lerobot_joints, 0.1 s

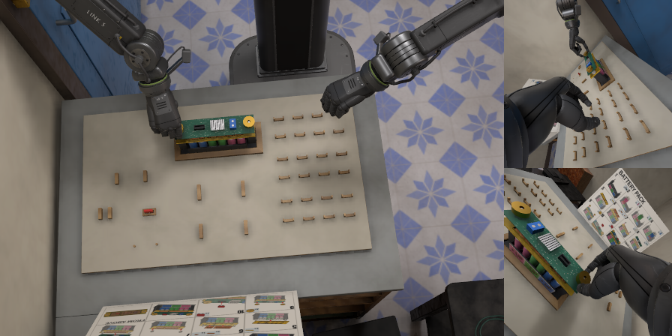R joints 62 74 -106 116 16 -34 73, 426 -300 115, 1 0 -100, 98 19 1, 11, tips 12 23 105, 13 56 106, 5 38 59, -9 35 52, -18 34 48. L joints 57 46 -91 109 69 -29 -21, 423 45 143, 12 -13 -98, -16 98 -15, 13, tips 12 -21 105, 13 -57 105, 6 -37 62, -8 -34 55, -18 -32 50. Torso joints 923. Base. Camera 961 -103 1364, -32 -3 -95, 7 100 -6
{"right_j1.pos": 62.4, "right_j2.pos": 74.4, "right_j3.pos": -106.1, "right_j4.pos": 115.7, "right_j5.pos": 16.4, "right_j6.pos": -34.4, "right_j7.pos": 72.9, "right_grip.pos": 14, "right_thumb_x.pos": 12.4, "right_thumb_y.pos": 23.3, "right_thumb_z.pos": 104.8, "right_index_x.pos": 13.1, "right_index_y.pos": 56.2, "right_index_z.pos": 105.9, "right_middle_x.pos": 5.4, "right_middle_y.pos": 37.9, "right_middle_z.pos": 58.7, "right_ring_x.pos": -8.6, "right_ring_y.pos": 34.7, "right_ring_z.pos": 52.4, "right_little_x.pos": -17.8, "right_little_y.pos": 34.0, "right_little_z.pos": 47.7, "left_j1.pos": 57.0, "left_j2.pos": 46.2, "left_j3.pos": -91.1, "left_j4.pos": 109.2, "left_j5.pos": 69.2, "left_j6.pos": -29.3, "left_j7.pos": -21.3, "left_grip.pos": 17, "left_thumb_x.pos": 12.4, "left_thumb_y.pos": -21.0, "left_thumb_z.pos": 104.9, "left_index_x.pos": 12.6, "left_index_y.pos": -57.3, "left_index_z.pos": 105.1, "left_middle_x.pos": 5.7, "left_middle_y.pos": -36.6, "left_middle_z.pos": 62.0, "left_ring_x.pos": -8.0, "left_ring_y.pos": -34.1, "left_ring_z.pos": 55.4, "left_little_x.pos": -17.6, "left_little_y.pos": -32.5, "left_little_z.pos": 50.3, "t1.pos": 922.8, "forward.pos": 0.0, "left.pos": 0.0, "turn_left.pos": 0.0}

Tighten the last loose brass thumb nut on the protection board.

{"right_j1.pos": 62.4, "right_j2.pos": 74.4, "right_j3.pos": -106.1, "right_j4.pos": 115.9, "right_j5.pos": 16.4, "right_j6.pos": -34.6, "right_j7.pos": 72.9, "right_grip.pos": 15, "right_thumb_x.pos": 15.8, "right_thumb_y.pos": 19.8, "right_thumb_z.pos": 104.8, "right_index_x.pos": 11.8, "right_index_y.pos": 58.7, "right_index_z.pos": 105.9, "right_middle_x.pos": 5.4, "right_middle_y.pos": 37.9, "right_middle_z.pos": 57.9, "right_ring_x.pos": -8.6, "right_ring_y.pos": 34.7, "right_ring_z.pos": 52.3, "right_little_x.pos": -17.4, "right_little_y.pos": 34.1, "right_little_z.pos": 47.8, "left_j1.pos": 57.0, "left_j2.pos": 46.3, "left_j3.pos": -91.1, "left_j4.pos": 109.2, "left_j5.pos": 69.2, "left_j6.pos": -29.3, "left_j7.pos": -21.4, "left_grip.pos": 16, "left_thumb_x.pos": 12.6, "left_thumb_y.pos": -21.1, "left_thumb_z.pos": 105.0, "left_index_x.pos": 12.6, "left_index_y.pos": -57.8, "left_index_z.pos": 105.2, "left_middle_x.pos": 5.6, "left_middle_y.pos": -36.6, "left_middle_z.pos": 62.2, "left_ring_x.pos": -8.1, "left_ring_y.pos": -34.2, "left_ring_z.pos": 54.8, "left_little_x.pos": -17.4, "left_little_y.pos": -32.5, "left_little_z.pos": 50.5, "t1.pos": 922.8, "forward.pos": 0.0, "left.pos": 0.1, "turn_left.pos": 0.0}
